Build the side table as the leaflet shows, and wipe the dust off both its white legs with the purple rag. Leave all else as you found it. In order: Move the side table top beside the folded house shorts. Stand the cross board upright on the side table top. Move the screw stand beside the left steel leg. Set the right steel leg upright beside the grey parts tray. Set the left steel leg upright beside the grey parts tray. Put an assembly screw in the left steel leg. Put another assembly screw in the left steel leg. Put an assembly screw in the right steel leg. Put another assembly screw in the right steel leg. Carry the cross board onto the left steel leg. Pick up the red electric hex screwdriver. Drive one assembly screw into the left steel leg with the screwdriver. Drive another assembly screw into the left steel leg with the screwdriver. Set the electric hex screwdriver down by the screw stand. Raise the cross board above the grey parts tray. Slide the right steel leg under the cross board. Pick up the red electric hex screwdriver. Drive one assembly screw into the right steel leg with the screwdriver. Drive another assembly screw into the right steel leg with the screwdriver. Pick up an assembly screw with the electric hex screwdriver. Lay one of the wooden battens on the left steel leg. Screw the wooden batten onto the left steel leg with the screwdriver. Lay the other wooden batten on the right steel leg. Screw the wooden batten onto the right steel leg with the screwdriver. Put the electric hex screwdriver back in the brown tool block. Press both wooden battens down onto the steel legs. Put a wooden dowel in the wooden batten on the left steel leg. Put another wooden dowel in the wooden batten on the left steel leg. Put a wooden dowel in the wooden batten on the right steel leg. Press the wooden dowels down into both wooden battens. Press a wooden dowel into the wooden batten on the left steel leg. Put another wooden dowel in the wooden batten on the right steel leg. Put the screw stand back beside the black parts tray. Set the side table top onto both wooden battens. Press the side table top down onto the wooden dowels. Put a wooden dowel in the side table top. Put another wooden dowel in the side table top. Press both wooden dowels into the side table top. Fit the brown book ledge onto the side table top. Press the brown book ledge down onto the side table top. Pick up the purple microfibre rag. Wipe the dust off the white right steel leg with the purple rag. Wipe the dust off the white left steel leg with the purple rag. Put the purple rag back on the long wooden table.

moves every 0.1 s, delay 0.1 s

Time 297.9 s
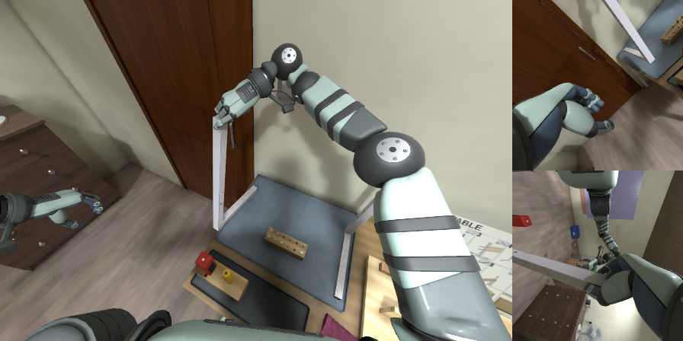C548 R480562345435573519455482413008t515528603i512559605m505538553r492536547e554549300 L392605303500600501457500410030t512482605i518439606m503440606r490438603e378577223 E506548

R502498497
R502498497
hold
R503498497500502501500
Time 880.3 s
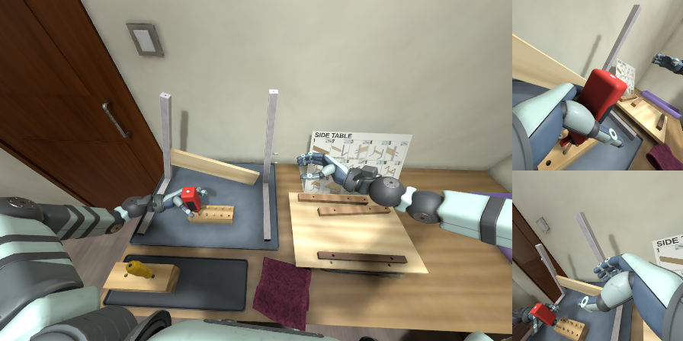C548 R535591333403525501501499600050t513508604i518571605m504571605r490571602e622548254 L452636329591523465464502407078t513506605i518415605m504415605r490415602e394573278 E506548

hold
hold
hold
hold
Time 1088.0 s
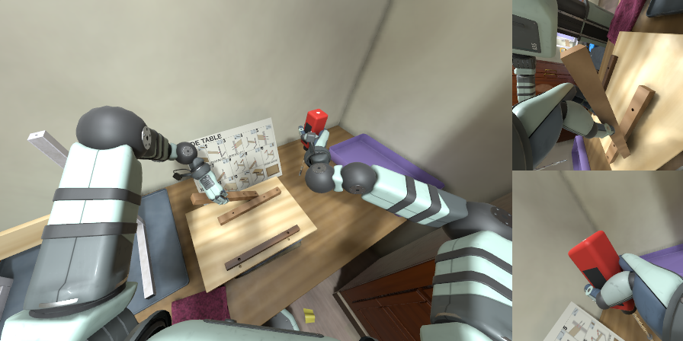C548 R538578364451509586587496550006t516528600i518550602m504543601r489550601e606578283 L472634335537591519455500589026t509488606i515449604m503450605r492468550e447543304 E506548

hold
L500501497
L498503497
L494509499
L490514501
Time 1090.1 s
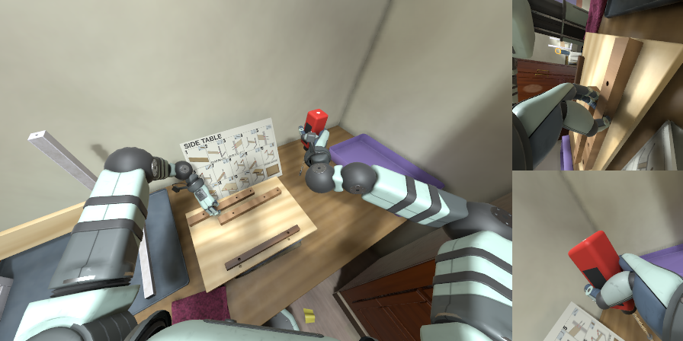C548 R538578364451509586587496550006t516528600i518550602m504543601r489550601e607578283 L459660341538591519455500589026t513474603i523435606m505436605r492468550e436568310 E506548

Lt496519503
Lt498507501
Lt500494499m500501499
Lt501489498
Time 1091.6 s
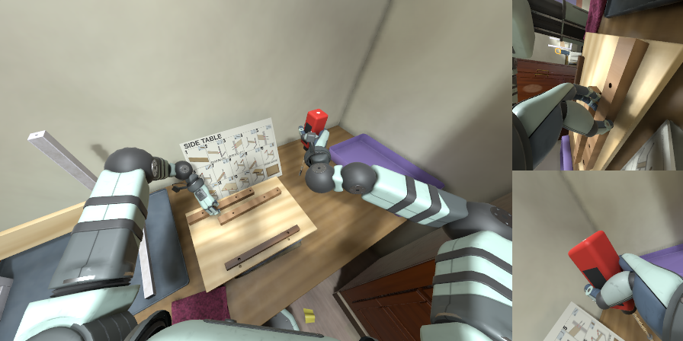C548 R538578364451509586587496550006t516528600i518550602m504543601r489550601e606578283 L459661341538591519455500589030t512481605i522437606m505439603r492468550e436569310 E506548

Lt500502500i500498500m500498500
Lt500506500i499495500m500494501r500499502
Lt501508499i498494499m500491501r500499504
Li498496499m500494501
Lt501504500r500499504
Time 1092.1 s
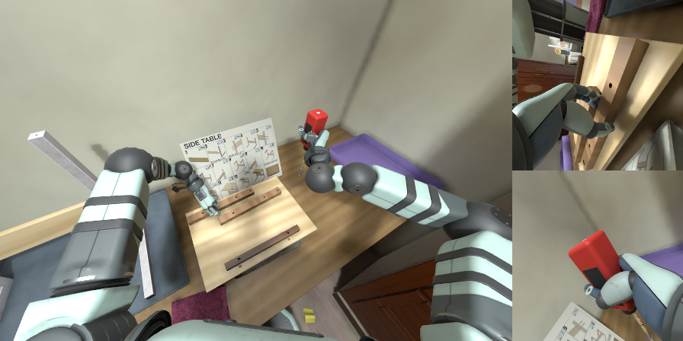C548 R538578364451509586587496550006t516528600i518550602m504543601r489550601e606578283 L459660341538591519455500589040t512486605i521433606m505433604r492467551e436569310 E506548

Lm500500501
Lm500501500
Lm500501500
hold
hold
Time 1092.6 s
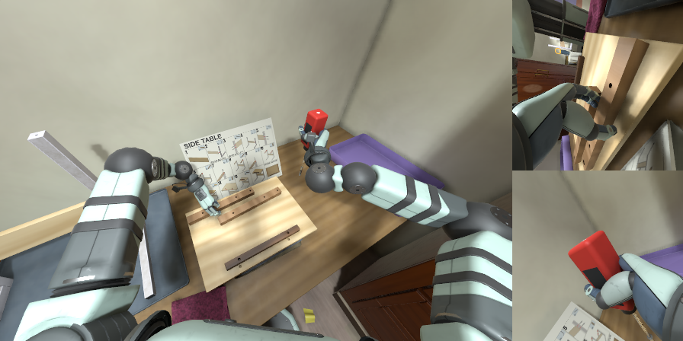C548 R538578364451509586587496550006t516528600i518550602m504543601r489550601e606578283 L459660341538591519455500589046t512490605i520431605m505431605r492466555e436569310 E506548

L502498496
hold
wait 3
L503500496t500498500i500503501m500503501
L505500497500500501500t501491499i499505500m500504500r500500499
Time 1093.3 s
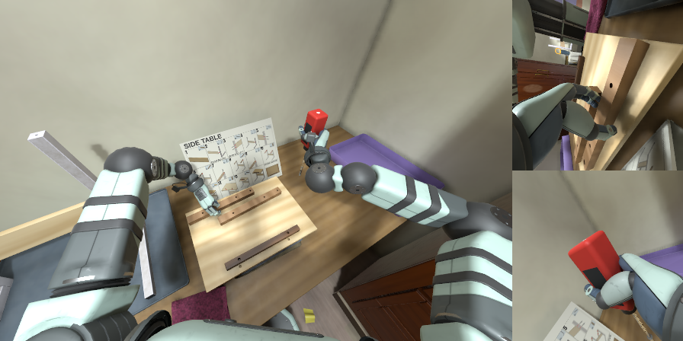C548 R538578364451509586587496550006t516528600i518550602m504543601r489550601e606578283 L459660341538591519455500589046t512490605i520431605m505431605r492466555e436568310 E506548

L508500498499499503500t500499500i500501500m500501500r500500501
L511500500498498504500t500494499i500503499m500503499r500499500
L513500501498498504500t499502500i500499500m501500500r500500501
L513501501498498504500t500502500
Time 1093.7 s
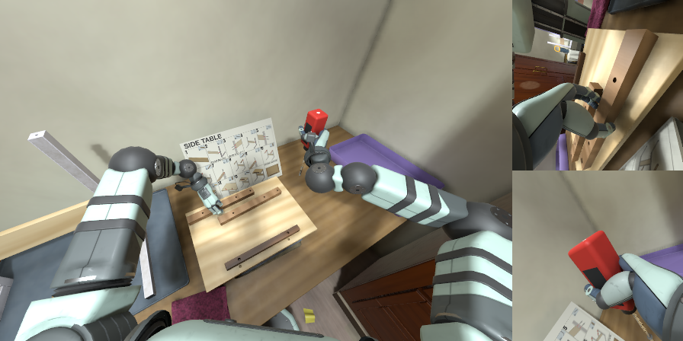C548 R538578364451509586587496550006t516528600i518550602m504543601r489550601e606578283 L462661342533593518453500588037t513485604i520435605m505435605r492466555e438568311 E506548

L512502500498498504500
L511502500498498504500m500499500
Rm501495497 L508502498
L505501497499499501500
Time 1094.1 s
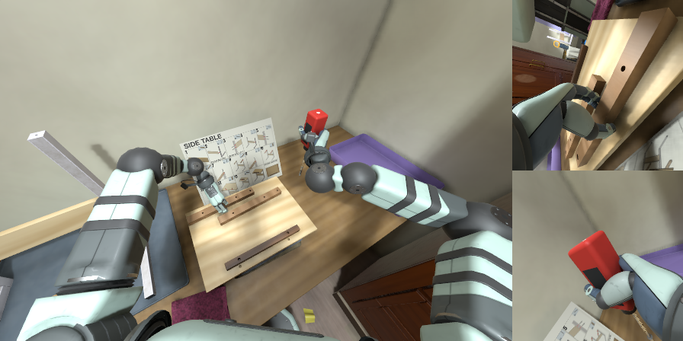C548 R538578364451509586587496550006t516528600i518550602m504543601r489550601e606578283 L466662344527595516450500587041t513487604i520434605m506434605r492466556e441570311 E506548

hold
Rm500496498
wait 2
Lt500496500i500503500m500503500
Lt500495500i500505500m500505500
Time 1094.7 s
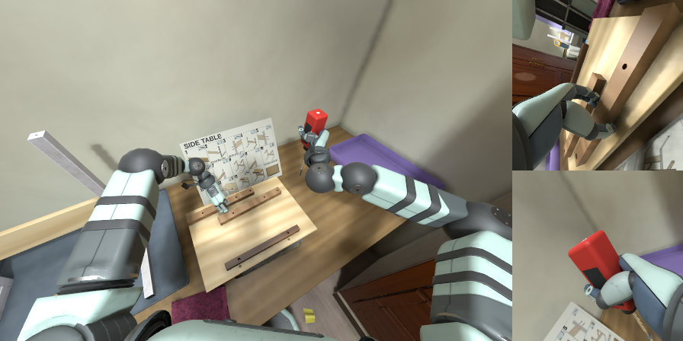C548 R538578364451509586587496550006t516528600i518550602m505543601r489550601e606578283 L467662344527595515450500586040t513487604i520434605m506434605r492466556e441570311 E506548

hold
Lt500496500i500505500m500505500
Lt500501500i500505500m500505500
Ri499478490m499497499r501493497 Li500505500m500505500
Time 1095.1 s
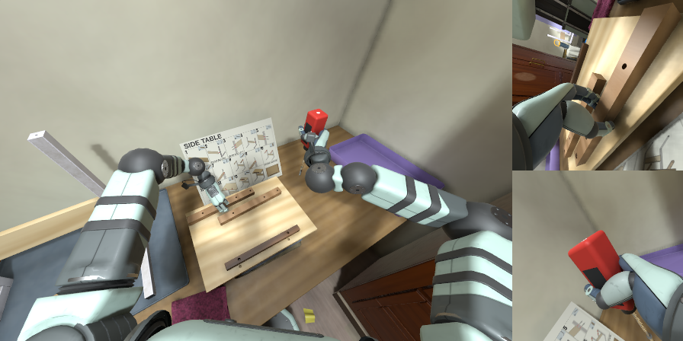C548 R538578364451509586587496550006t516528600i518550602m505543601r489550601e606578283 L467662344527595515450500586030t513483604i520440605m506440605r492466556e441570311 E506548

Li500505500m500505500
Li500505500m500505500
Ri500478491m500496498r501495498 Lt500498500i500501500m500501500
Lt502478495i499508498m499508497r500500498
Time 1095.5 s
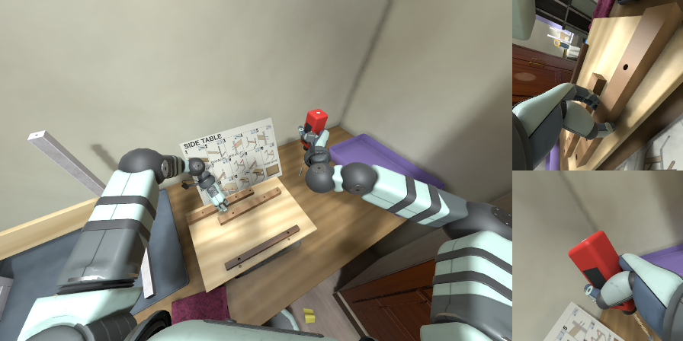C548 R538578364451509586587496550006t516528600i517550602m503543601r490549600e606578283 L467662344527595515450500586028t513485605i520445606m506445605r492466556e441570311 E506548

Lt504460483i498517493m499516491
Lt507451472i497524488m499523486r500500497
Ri501477490r500496499 Lt506453473m499523487
Lt506453472i497527488m499525487r500500498
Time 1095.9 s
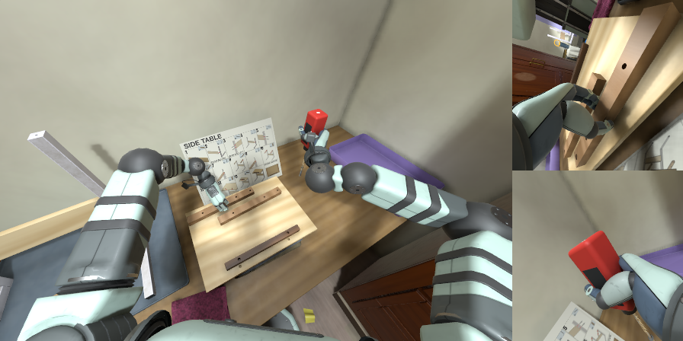C548 R538578364451509586587496550006t516528600i516551603m503543601r490549600e606578283 L467662344527595515450500586023t513481604i518445605m504445605r492466553e441570311 E506548

Lr500500498
Lr500500498
hold
Lm500525485r500500498
hold
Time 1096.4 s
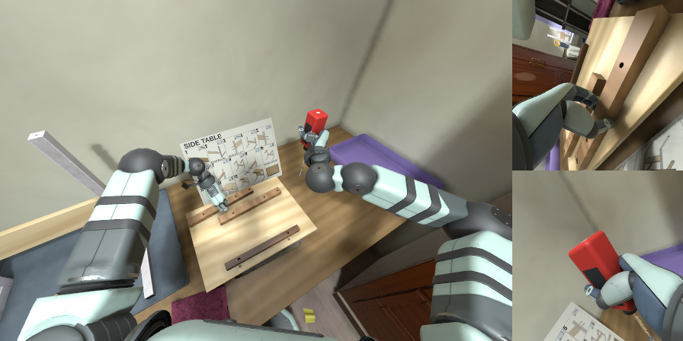C548 R538578364451509586587496550006t516528600i516551603m503543601r489550601e606578283 L467662344527595515450500586023t513480604i518444605m504445605r492466551e441570311 E506548

L502495496
L502487496i498528487r500499498
L502477496
L502468495
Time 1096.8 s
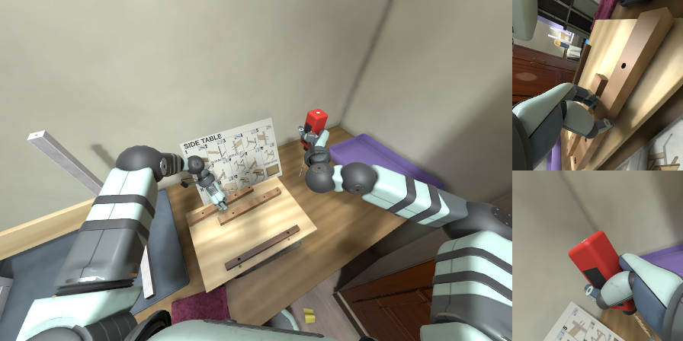C548 R538578364451510586587496550006t516528600i516551603m503543601r489550601e606578282 L467657344527595515450500586023t513480604i519444605m504445605r492465548e442565311 E506548

L502471495
L502485496t505453472m500525486r500499499
hold
hold
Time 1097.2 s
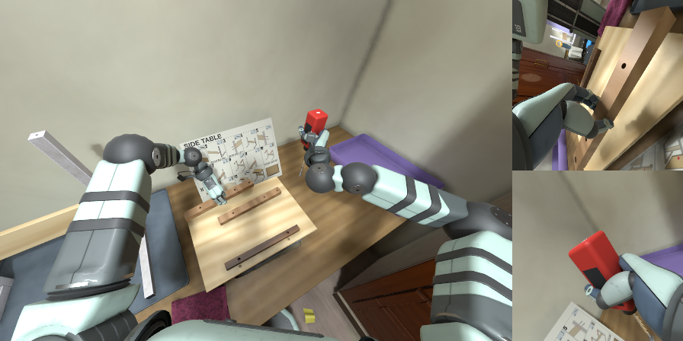C548 R538578364451509586587496550006t516528600i516551603m503543601r489550601e606578283 L467649344527595515450500586023t513480604i519445605m504445605r492464547e441560310 E506548

hold
hold
L502499495
hold
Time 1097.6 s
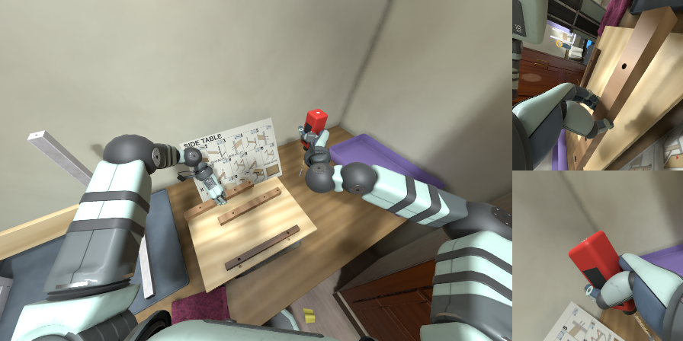C548 R538578364451509586587496550006t516528600i516551603m503543601r489550601e606578283 L467650344527595515450500586023t513480604i519445605m504445605r492464547e441560310 E506548

hold
hold
R500495499 L503495495
R499490502500499500500 L506489494501499500500
R495480507500497500500 L512476493501496501500
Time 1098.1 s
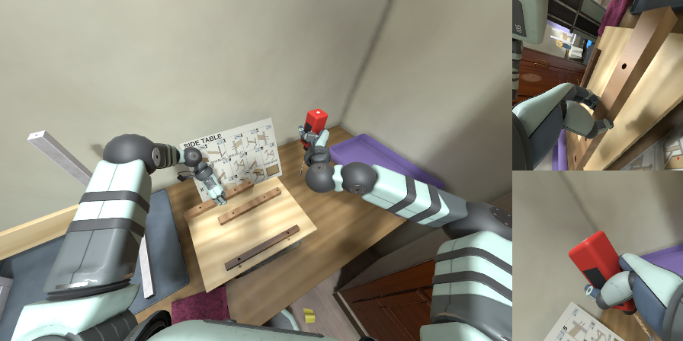C548 R538577365450509586586496550006t516528600i516551603m503543601r489550601e606579283 L467648344527595516449500586023t513480604i519445605m504445605r492464547e443557309 E506548

R492469512500495500500 L517464490500494501500
R490463515499495500500 L520456488500493500500e499468488
R489460517499495500500 L521453488500493500500
R487459517499494500500 L521451488499493500500t504453472
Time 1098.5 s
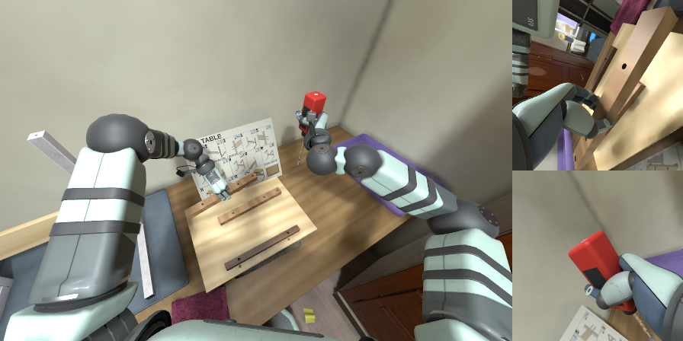C548 R533564372445510583583496556006t516528600i516551603m503543601r489550601e599580288 L474632341524595519441499581023t513480604i519445605m504445605r492464547e446540302 E506548

R488457517500494500500i501476489r501496499 L521452489499492500500
R489458517500494500500 L522452493500491500500
R489458517500494500500 L523452497500490500500
R489457517500494500500 L523452502500488500500
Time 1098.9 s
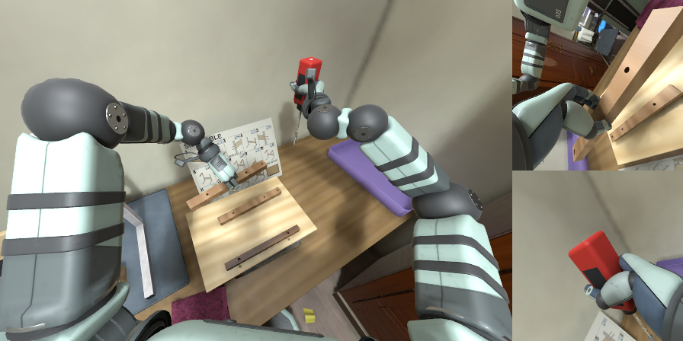C548 R527547381437510577577496563006t516528600i516550602m503543601r490550601e591570293 L483611339521595521431499573023t507480604i519446605m504444606r492464547e448526292 E506548

R489458517501494500500 L523452505500487500500t511454473i497525487m499527484
R490461516501495500500 L523453506500487500500
R492465514500496500500 L523453505500487500500
R495475508500497500500 L522456505500488500500t515454473i496523489
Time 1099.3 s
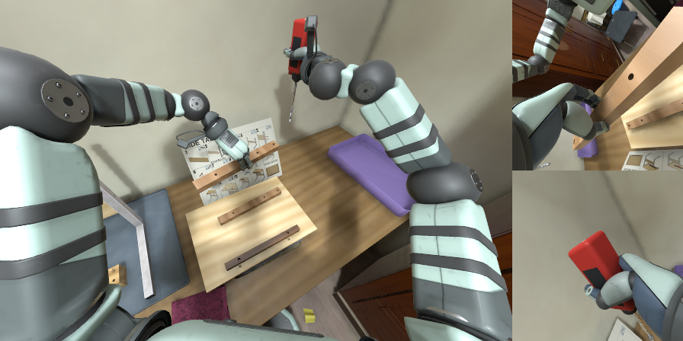C548 R522532388432510572572496569006t516528600i516550602m503543601r490550601e584561295 L491593342517595524420499560022t504480603i520447605m506444606r492464547e447520287 E506548

R499485502 L520461504500489500500
R502493499 L514473502500493500500
R502497498 L508485500500496500500t516453472
L504494499
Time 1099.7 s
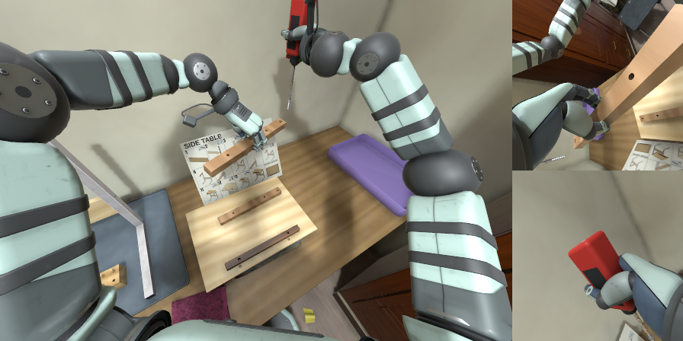C548 R520525391430510570570496571006t516528600i516550602m503543601r490550601e580556295 L499576345512596526411499546022t506480603i521447605m507444606r492464547e447517283 E506548

hold
Li495525487
hold
hold
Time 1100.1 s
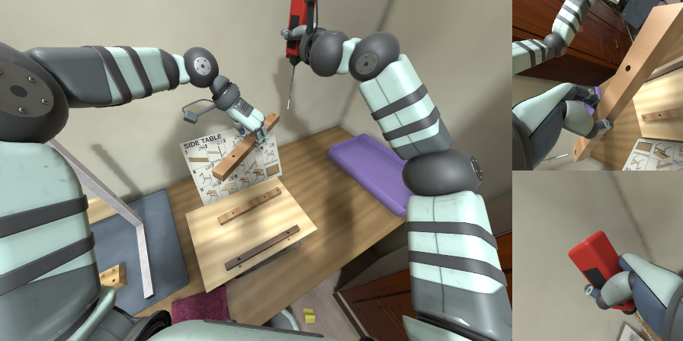C548 R520525391430510570570496571006t516528600i516550602m503543601r490550601e580556295 L500575345512596526411499545023t513481604i520446605m506446605r492464547e447517282 E506548

Lm498524486
R502499496500499499500 L501500497
L501501496
R502499496500500500500
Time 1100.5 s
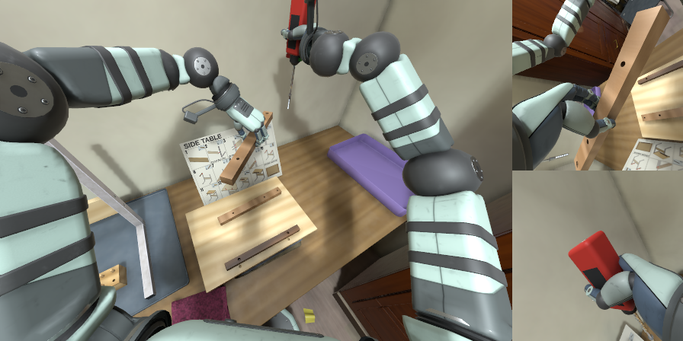C548 R520525391429510570570496571006t516528600i516550602m503543601r490550601e580556295 L499576345512596526411499545023t517482604i519445605m505447604r492464547e447517282 E506548

Lm499522487
hold
R501500497
R501498497 L501498498t502452471
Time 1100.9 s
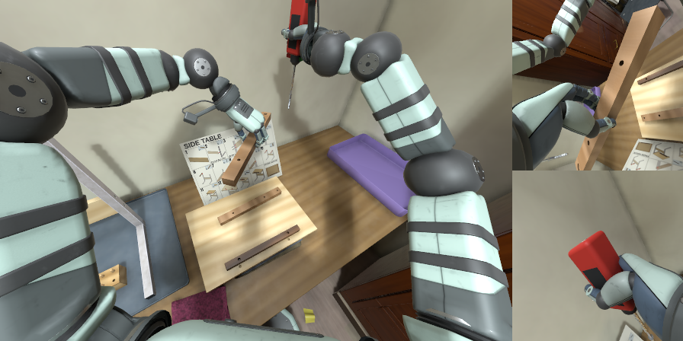C548 R521524391429510570570496571006t516528600i516550602m503543601r490550601e580556295 L499576344512596527411499545023t518482604i519445605m506447604r492464547e447517282 E506548

R501493497e491494503 L501493497e497502510
R501485497e492487503 L501486497e497493510
R501479496e492480503 L502479497e497487510
R501475496e491476502 L502474497e495486510
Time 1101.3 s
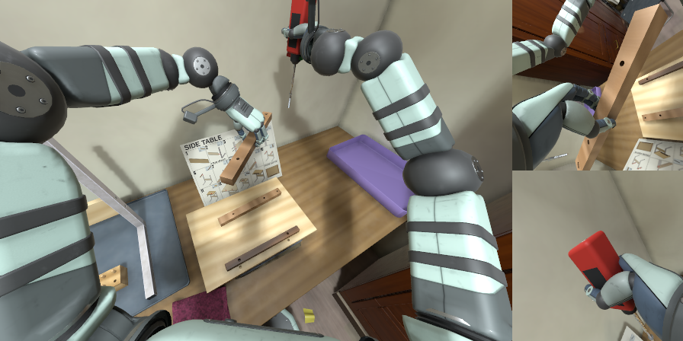C548 R521524391429510570570496571006t516528600i516550602m503543601r490550601e580556295 L499575344512596527411499545023t517482604i519446605m506447604r492464547e447516282 E506548

R501473497e490474502 L501472497e495487510
R501476497e490476502 L500476497t501451471m498522488e496487510
R501479497e492479502 L501480497e497488511
R501479497e492479503 L502480497e497488511
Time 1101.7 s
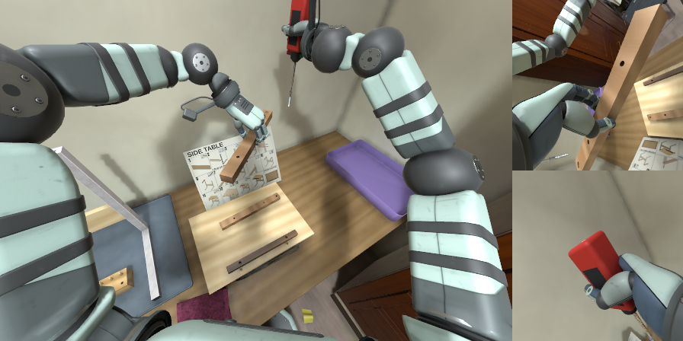C548 R521523391429510570570496571006t516528600i516550602m503543601r490550601e580554295 L500574344512596527411499545023t515482604i519446605m506447605r492464547e447515282 E506548

R502478497e491478502 L502478497e496488511
R501480496e492479503 L501480497t507452472i497525488m498524486e496488511
R501480496i500476489m501497499r500497499e492479503 L501480497e497488511
R501479496e491479503 L501479497e497488511
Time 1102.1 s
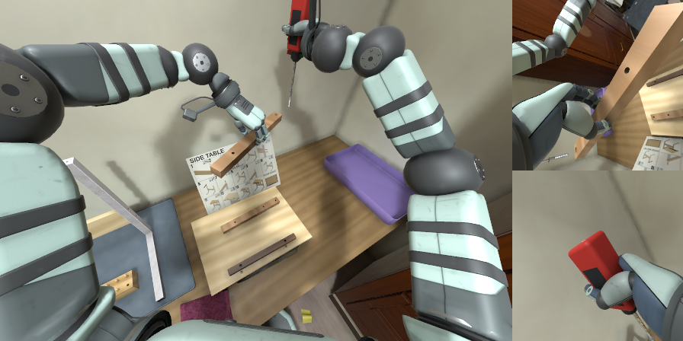C548 R520523391429510570570496571006t516528600i517550602m503543601r490550601e580554295 L500574344512596526411499545023t509481604i519446605m506445606r492464547e447515282 E506548

R501481497e492480503 L501481497e497488511
R501487497e494484503 L501487497m498526485e498489511
L501494497
R502499497
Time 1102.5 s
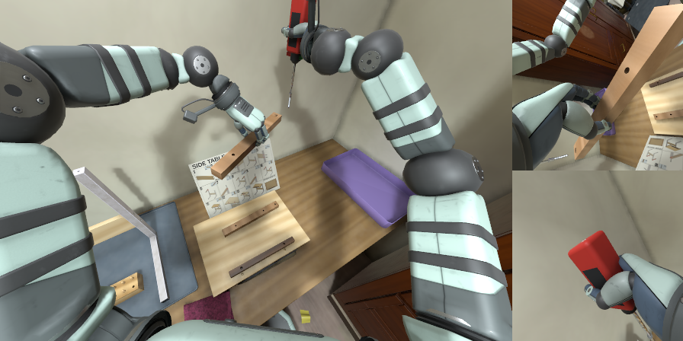C548 R520524391429510570570496571006t516528600i517550602m504543601r490551601e580556295 L500575344512596527411499545023t509481604i519446605m506445606r492464547e448516282 E506548

L502500497
hold
Lt511453472
hold
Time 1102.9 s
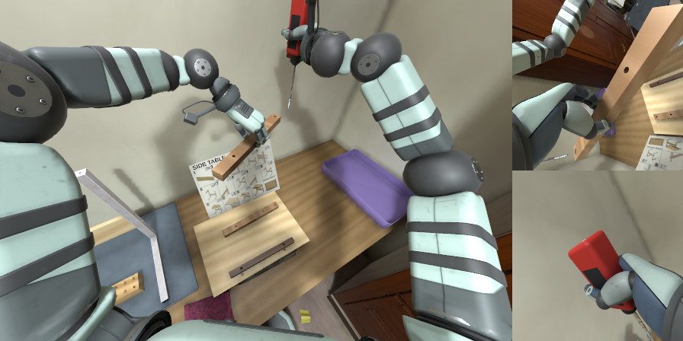C548 R521525391429510570570496571006t516528600i517550602m504543601r490551601e580556295 L500576344512596526411499545023t509481604i519446605m505445606r492464547e448516281 E506548

B499503504
B498509513
B496515522
L495500498500500500500 B493522531
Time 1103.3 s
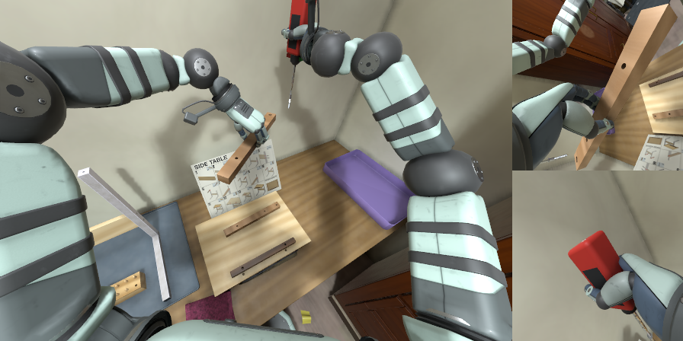C548 R520525391429509570570496571006t516528600i517550602m504543601r490551601e576556296 L499576344512596527411498545023t514481604i518445605m505446605r492464547e443516281 E506548

B491528541
L497499496 B490534550
B488539557
Lt504452471i498526488m499523486 B487543563
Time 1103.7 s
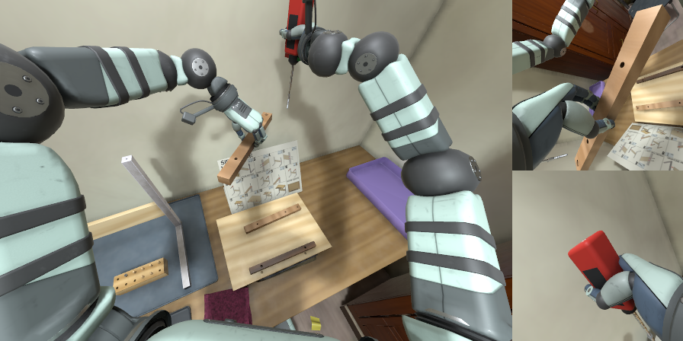C548 R519524391429510570570496571006t516528600i517550602m504543601r490551601e575556296 L498576344512596526411499545023t515482604i518445605m505447605r492464547e442516280 E506548

B485546568
B484549573
B483551577
B482552579
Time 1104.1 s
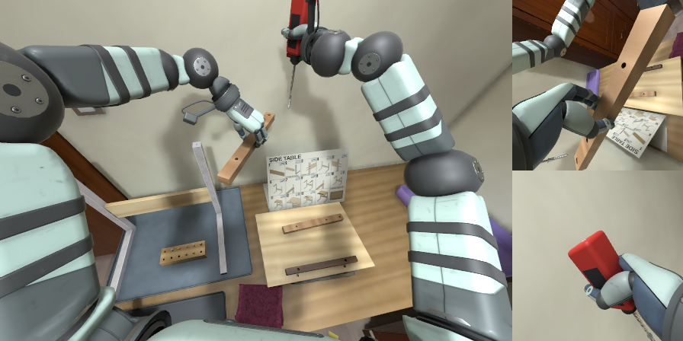C548 R521525389429510570570496571006t516528600i517550602m504543601r490551601e576556294 L500576343512596526411499545023t514482604i519446605m505446605r492464547e443515276 E506548

B482551581
Rt506534481i499476488m500496498 B484551582
B485550580
B486549577
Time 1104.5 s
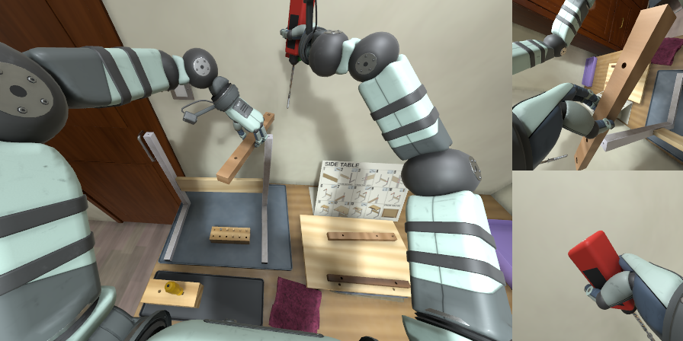C547 R519523392429509570570495571006t516528600i517550602m504543601r490551601e577556300 L498575346512595527411498545023t514482604i519446605m505446605r492464547e445517287 E506548

B487547572
Lt504452471i497525488 B488543566
B488539560
B489535553
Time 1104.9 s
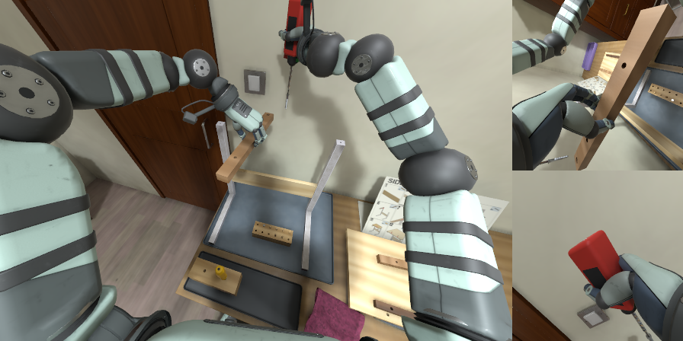C548 R519525392429510570570496571006t517528600i518549602m504543601r490551601e575556298 L499576346512596526411499545023t513481604i519446605m505446605r492464547e443517282 E506548

B491530544
Ri499478490 B493524535
B495518527
B497511517
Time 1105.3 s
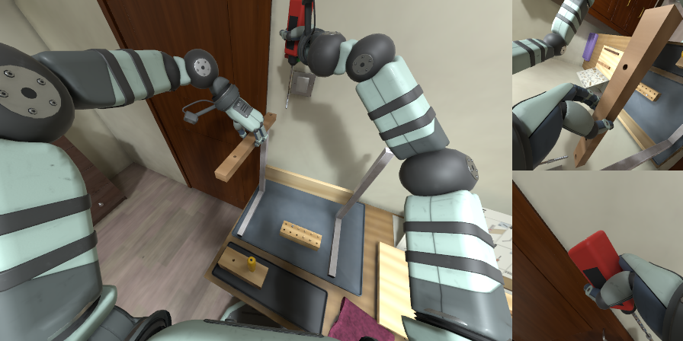C548 R520525393430510570570496571006t517528600i517550602m504543601r490551601e577556299 L499576347512596526411499545023t512481604i519446605m505446605r492464547e445518286 E506548

B499505507
hold
hold
hold
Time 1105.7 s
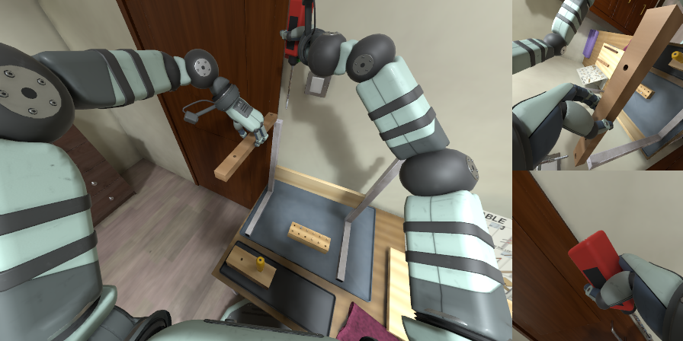C548 R520525393429510570570496571006t517528600i517550602m504543601r490551601e578556298 L499576346512596526411499545023t512481604i519446605m505445605r492464547e446518286 E506548

hold
hold
hold
hold
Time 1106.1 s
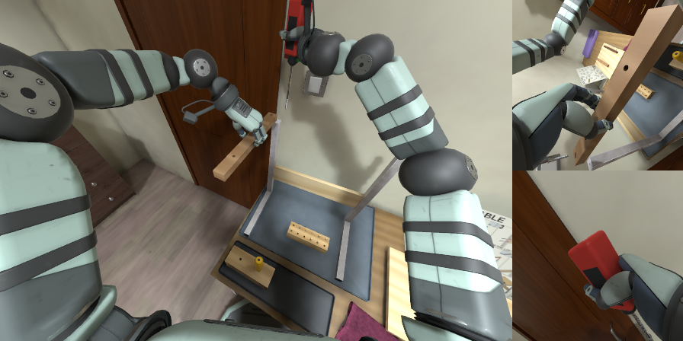C548 R519525393429510570570496571006t517528600i517550602m504543601r490551601e577556298 L498576346512596526411499545023t511481604i519446605m505445605r492464547e445518286 E506548

hold
hold
L501500500
L501501502
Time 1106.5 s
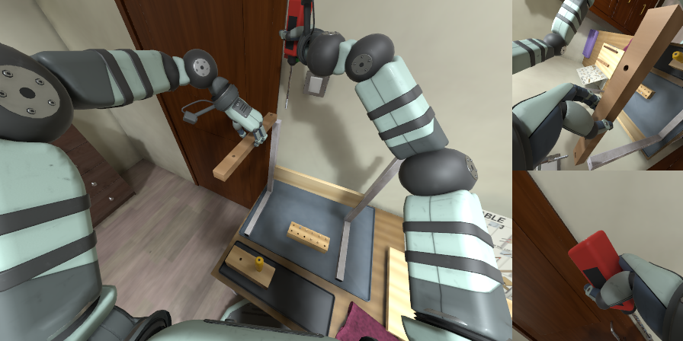C548 R519525393429510570570496571006t517528600i517550602m504543601r490551601e577556298 L498576347512596526411499545023t511481604i519446605m505445605r492464547e445518286 E506548

L504503507500499499500
L507505511
L509506515500498499500
L510507516
